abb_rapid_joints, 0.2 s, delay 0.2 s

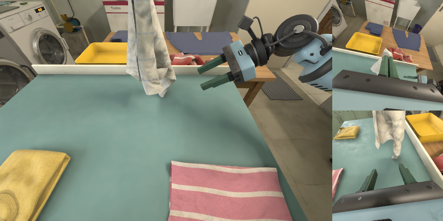R joints 120 47 -74 94 -56 59 -55, 585 -113 913, 8 82 -56, 99 0 13, 61. L joints 148 16 -63 93 56 -105 64, 594 59 1171, 83 0 -55, 0 -100 -1, 2. Torso joints 251. Base. Head 0 48. Camera 239 0 1149, 67 0 -74, 0 -100 0
T_ROB_R: MoveAbsJ [120.3,47.4,-73.8,94.0,-56.3,59.2,-54.9], vmax, fine, tool0;
T_ROB_R: g_MoveTo 60.6;
T_ROB_L: MoveAbsJ [148.2,16.1,-62.8,92.8,56.4,-105.2,63.6], vmax, fine, tool0;
T_ROB_L: g_MoveTo 1.8;
Set_torso [250.8];
Set_base [0.0,0.0,0.0];
Set_head [0.0,48.1];

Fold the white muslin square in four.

T_ROB_R: MoveAbsJ [116.9,46.1,-71.9,95.4,-53.2,55.2,-54.8], vmax, fine, tool0;
T_ROB_R: g_MoveTo 52.6;
T_ROB_L: g_MoveTo 0.0;
